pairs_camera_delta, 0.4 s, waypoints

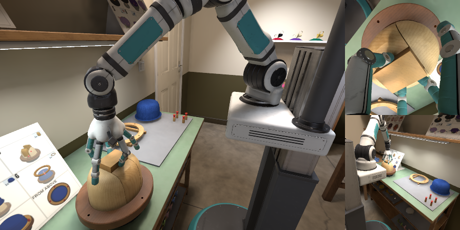R -195 140 554, -1 92 40, -89 -19 41, 55, tips 0 -38 147, 91 -29 144, 21 28 146, -21 27 146, -91 -30 145. Base. Camera 1349, 2 -92 -40

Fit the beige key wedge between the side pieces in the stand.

position x=+0 y=+2 z=+1 grip=+103 thumb thumb_x=+0 thumb_y=-75 thumb_z=-17 index index_x=+22 index_y=-7 index_z=-16 middle middle_x=+43 middle_y=+61 middle_z=-12 ring ring_x=-49 ring_y=+68 ring_z=-18 little little_x=-22 little_y=-6 little_z=-16 | base forward=+0 left=+0 turn_left=+0.0
